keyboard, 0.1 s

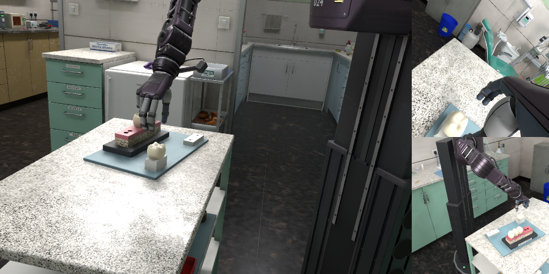R -94 239 769, 0 100 1, -39 0 -92, 56, tips 12 5 104, 20 73 105, 5 73 105, -9 34 55, -18 33 50. Base. Camera 360, 3 32 95, 100 -8 0

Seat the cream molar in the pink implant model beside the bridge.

> d1 f1
